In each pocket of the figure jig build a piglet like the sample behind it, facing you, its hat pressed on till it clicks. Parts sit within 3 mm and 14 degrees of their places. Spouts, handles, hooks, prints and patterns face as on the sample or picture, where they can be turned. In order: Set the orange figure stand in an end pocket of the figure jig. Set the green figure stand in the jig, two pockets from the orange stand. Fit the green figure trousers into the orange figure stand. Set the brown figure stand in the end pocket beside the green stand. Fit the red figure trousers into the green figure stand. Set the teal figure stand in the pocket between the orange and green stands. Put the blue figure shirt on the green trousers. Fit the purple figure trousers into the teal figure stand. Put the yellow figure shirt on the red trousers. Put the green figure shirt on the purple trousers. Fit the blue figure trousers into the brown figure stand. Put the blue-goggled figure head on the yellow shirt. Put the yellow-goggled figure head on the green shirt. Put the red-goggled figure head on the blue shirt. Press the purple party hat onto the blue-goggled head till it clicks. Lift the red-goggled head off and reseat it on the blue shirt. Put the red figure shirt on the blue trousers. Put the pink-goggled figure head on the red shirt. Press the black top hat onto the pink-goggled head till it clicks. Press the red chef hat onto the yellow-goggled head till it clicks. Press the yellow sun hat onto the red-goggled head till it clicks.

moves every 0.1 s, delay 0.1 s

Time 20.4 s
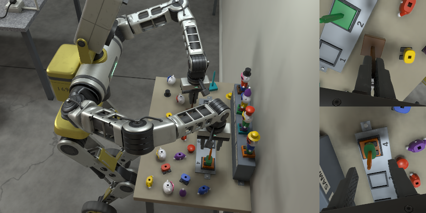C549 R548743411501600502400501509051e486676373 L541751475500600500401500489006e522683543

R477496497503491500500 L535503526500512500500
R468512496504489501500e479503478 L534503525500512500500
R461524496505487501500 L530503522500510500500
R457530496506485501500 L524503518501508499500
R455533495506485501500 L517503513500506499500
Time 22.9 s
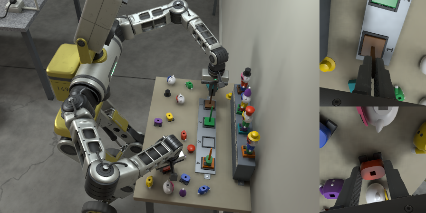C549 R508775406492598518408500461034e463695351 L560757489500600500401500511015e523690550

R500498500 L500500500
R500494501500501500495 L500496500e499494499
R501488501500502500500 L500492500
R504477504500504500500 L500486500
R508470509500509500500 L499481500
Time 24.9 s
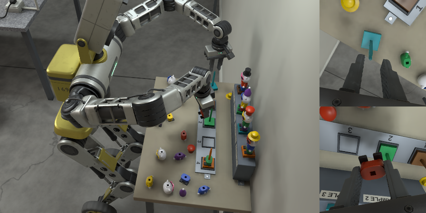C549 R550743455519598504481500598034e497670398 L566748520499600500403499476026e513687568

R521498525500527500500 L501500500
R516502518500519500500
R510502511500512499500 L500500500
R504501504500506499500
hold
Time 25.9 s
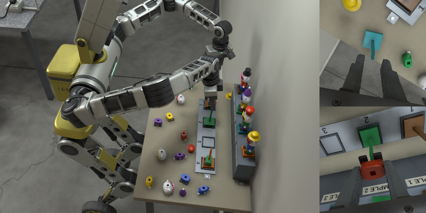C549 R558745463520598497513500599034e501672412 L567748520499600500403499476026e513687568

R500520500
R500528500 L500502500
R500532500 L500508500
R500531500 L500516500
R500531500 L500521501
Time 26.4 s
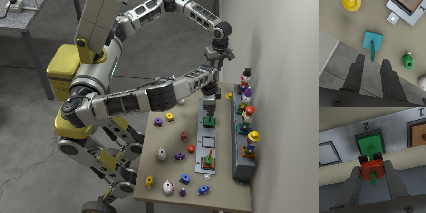C549 R558760463520598497512500599034e504679413 L567751520499600500403499476026e514688568

R500529500 L500522500
R500521500 L500518500
R500512500 L500512500500501499500
R500505500 L500506500
R500502500 L500502500500500500474
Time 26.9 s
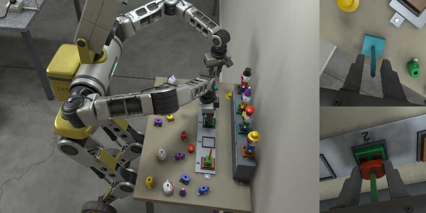C549 R558769463520598497512500599034e506684414 L567759520500600500403500477026e514692568

hold
R500501500500500501514
R500500500 L500499500
R500499500 L500498500
R500492500 L499493499
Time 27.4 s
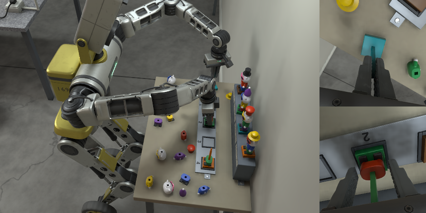C549 R558769463519598497512500599048e506685414 L567759520500600500403500476006e514692568

R500484499e497488499 L498485497
R500470499 L496473491500501500500
R500458499 L493463483500502500500e500481493
R499450497500499500500 L490458476500503500500e501479489
R499448493500498500494 L488456472500504500500e502478485
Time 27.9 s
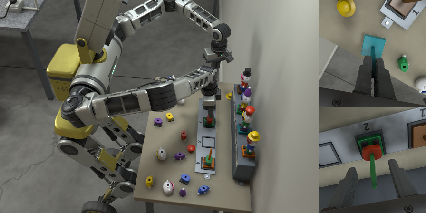C549 R558752463519598497512500599048e503675412 L564744513500600500402500479006e514685566

R498455489500498500500 L487456469500504500500
R497466483500497500500 L488458466500505500500
R495482470500494500500 L488468462500505500500
R493496458500492500500 L488480457500505500500
R491505449500491500500 L488491451500506500500e509490465
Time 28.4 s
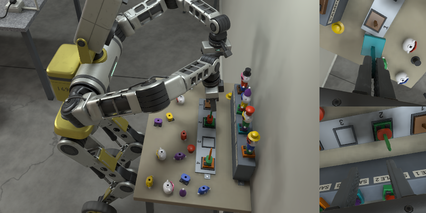C549 R555737449520598499503500600042e496668398 L557725494500600500401500488006e517676553

R491509446500490500500 L489497447500507500500e509492459
R491510446500489500500 L490500445500507500500e508496455
R490511446500489501500 L493501445500507500500e507500451
R490510445500490500500 L495501445500507500500e504502450
R490511445500490500500 L497503447499506500500e501505451
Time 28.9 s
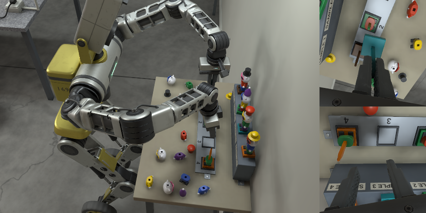C549 R550742420520598504484500599042e485672374 L553725464500600501400500501006e521674529

R491513447500490500500 L499514455499505500500e500510458
R491517449499490501500 L501526464500505500500e501516465
R492526454499491500500 L503538470500504499500e502521471
R493535459500492500500e484527479 L502545473500503499500e502525472
R494538464500493500500e487529483 L502545475499503500500e500526475
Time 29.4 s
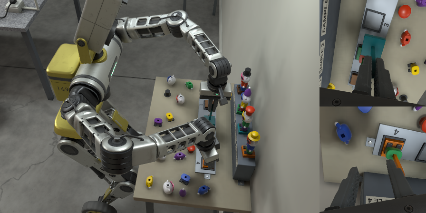C549 R546754394519598507467500594042e473682359 L553740445500600501400500509006e521683509

R495534468500494500500 L503540479499503500500
R496524478500496500500 L502529485
R498515487499497500500 L501518491
R499507494 L501508496
R500503498500500500500 L500502500500501500500
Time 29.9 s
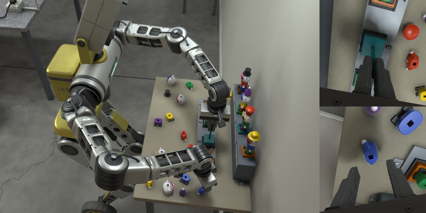C549 R544766383518598508459500591042e470690355 L554754437500600500401500512006e520692501

R500500500
hold
hold
hold
R500508500 L500502500
R500516500 L500505499
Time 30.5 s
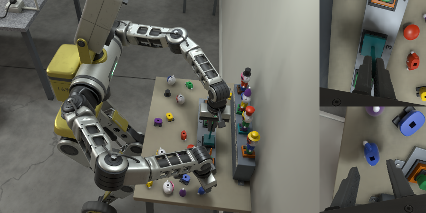C549 R544767383518598508460500592042e470690355 L554754437500600500401500513006e521692501

R500521500 L501507499
R500521500 L501507500
R500517500 L500505500
R500512500 L500505500
R500507500e500507499 L500506500
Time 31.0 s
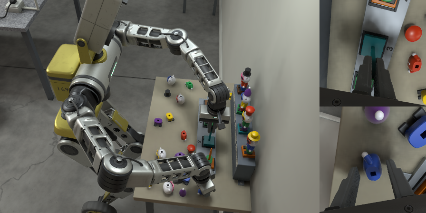C549 R544776383518598508460500592042e472694356 L554756437500600500401500512006e521694501

R501503500500500500478e498507498
hold
R500499499 L500506500501500500520
hold
R500498500 L500502499
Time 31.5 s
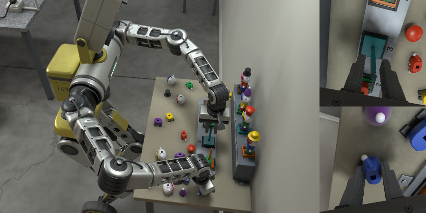C549 R544777383518598508460500592025e471696355 L554758437500600500401500512026e521694501

R500493501500501500494 L500494500
R501487502500504500500 L500488500
R502480505500511500500 L499479501499499500500
R502475509500518500500 L497472501500498500500
R503473513500526500500 L492474504500494500500e499480507
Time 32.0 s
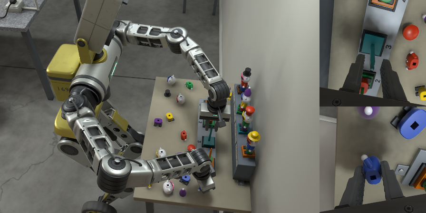C549 R545769385519598505474500597025e471692355 L553750438500600500401500511026e520690502

R504474515500533500500 L486481507500489500515
R504475516500536500500 L478491513500481500500
R504475516500536500500 L469501516500475500500
R504475516500536501500e515480517 L464510519500471500500
R505475517500537501500 L462516520500468501500
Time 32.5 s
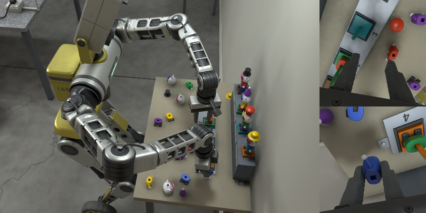C549 R547755394518598493537500593025e477683361 L540746444501600500403501474041e522682513

R505475517500537500500 L461519520500468501500e501490521
R504476517500536500500 L460520519500468501500e499489517
R504481516500536500500 L460520520500468501500e498489514
R504488516500537500500 L460521520500468501500
R504494517500537500500 L461520520500467500500
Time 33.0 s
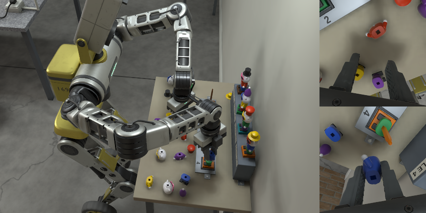C549 R549744403509598483588500548025e485675373 L519757455500600500434500425041e521676522

R504499517500536500500 L461520519500468500500
R504501515500533500500 L465518518500472500500
R503502513500530500500 L471515515500476501500
R502502510500522500500 L480510510500482501500
R502502506500514500500 L487506506500489500500e498495496
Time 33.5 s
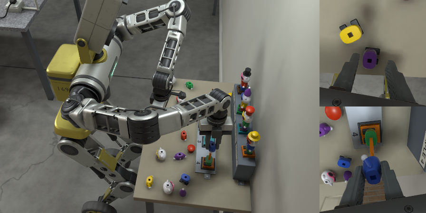C549 R551744410498598480600500494025e492675383 L502766463500600500477500403041e520674523

R501502502 L494503503500495500500e498496497
hold
R500500500500500500500
L500500500
R500500501
R500503500
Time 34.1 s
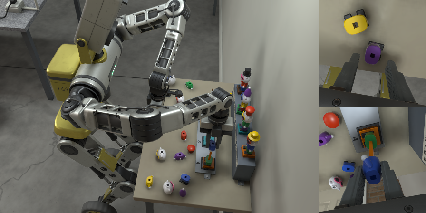C549 R551744411497598480599500488025e493675384 L500767464500600500481500402041e520672522

R500507500
R500511500
R500513500
R500516500
R500520500
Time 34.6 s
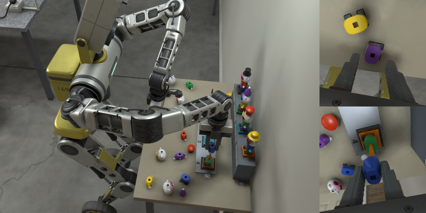C549 R551749411497598480599500488025e494678383 L500767464500600500481500402041e520673522

R500522500
R500522500
R500522500
R500521500 L500501500
R500516500 L500506500
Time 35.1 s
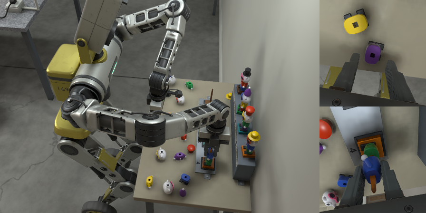C549 R551761411497598480599500488025e497684384 L500767464500600500481500402041e520673522

R500510500 L500512500
R500505500 L500515500
R500502500 L500516500
L500513500
R500501500500500500513 L501509500
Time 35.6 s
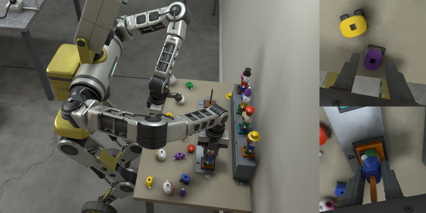C549 R551765411498598480599500488025e497685384 L500773464500600500481500402041e521677519

L500505500
R500499500 L500502500500500500479
R500493500
R500485500 L500499500
R500474500e495485500
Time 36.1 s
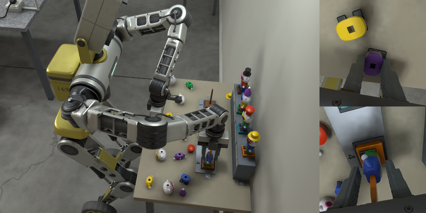C549 R551764411497598480599500488038e496684384 L500775464500600500481500402025e522678519

R499464500e493480500 L500498500
R497460499e490479498 L501493500500501500494
R493463497501500500504 L503487498500503500500
R483475494502501500500 L510478494500508500500
R472488491503501500500 L520471490500516500500
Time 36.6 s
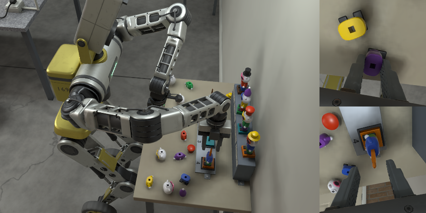C549 R549745410498598481599500488042e490674380 L501771463500600500477500403024e521675521

R462503487504501500500 L531471484500525500500e499496506
R456513485504502500500 L539474480501532500500
R454519484504502500500 L543475478501535500500
R454522485505502499500 L543476478500536500500
R454522486505501499500e463522466 L544476478499536500500
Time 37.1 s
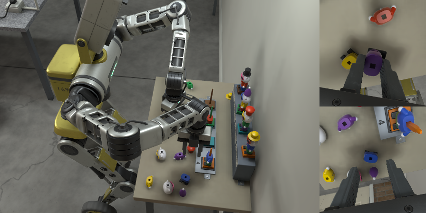C549 R527750403498599488599500485042e473676362 L521756454499600500432500427024e522678521

R454522486504501500500e461528467 L543476477500536499500
R455523485504501500500e459533471 L544476478500536499500
R456522485504501500500e455535475 L543477478500535499500
R459520486504502500500e452533480 L541484479500533499500
R464517487504502500500 L536491481500530499500
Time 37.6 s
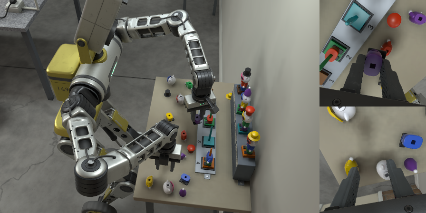C549 R503762395500600497599500483042e449693347 L544744442499600500401499483024e521683509

R474512491 L526497487499522499500
R484508495501500500500 L517500492499513499500
R493504498 L509501497500506499500
hold
hold
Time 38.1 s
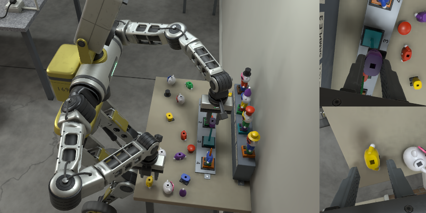C549 R493766391500600500598500482042e439698345 L554742437500600500401500512024e519687501

hold
L500504500
L500507500
L500510500
L500513500
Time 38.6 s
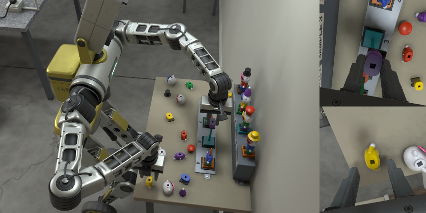C549 R493766391500600500598500482042e439698345 L554744437500600500401500512024e520688501

L500521500e502508500
R500501500 L501528500e502511499
R500508500 L500531500e502513499
R500516500 L500532500500501500500
R500520500 L500532500
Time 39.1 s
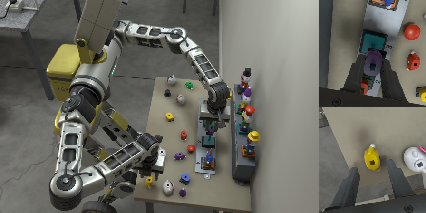C549 R493769391500600500598500482042e440698345 L554758438500600500401500512024e521695501

R500521500e504507499 L500530500
R499517500e503508500 L500521500
R499512500e502505500 L500512500
R500506501e502504500 L500505500
R501502500500500500478
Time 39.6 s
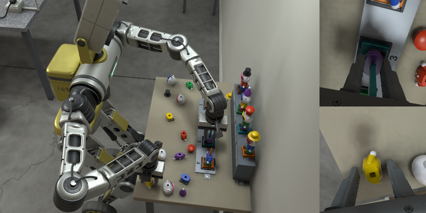C549 R492777391500600500598500482042e442701345 L554769438500600500401500513024e521700500

hold
R500499500 L500500500500500500514
hold
R500498500500500500494 L500498500
R500494501500499500500 L500494500
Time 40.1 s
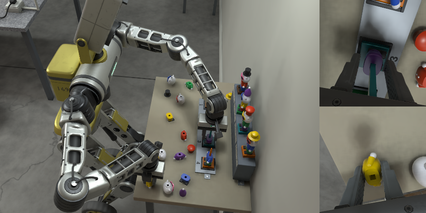C549 R493777392500600500598500482025e442701345 L554769438500600500401500513038e521700500

R502488503500496500500 L500488500
R508483508500489500500 L500478500
R513481514500481500500 L500468500
R519483521500473500500 L500459500
R523485526500468500500 L500455500500500500503e496475501
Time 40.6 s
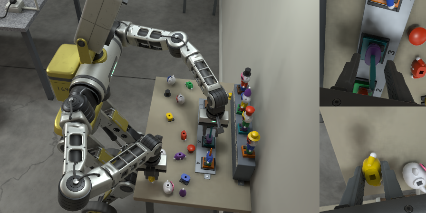C549 R497770396500600500600500503025e450698346 L554758437500600500401500513038e521693501

R526486528500465500500 L500457502500499500500e496475501
R526487528501464500500 L499462505e497479505
R525488528501464500500 L498474514500496501500e502485515
R525488528500464499500 L496486523500494501500e505487529
R526488529500463499500 L494498534500491500500e508488540
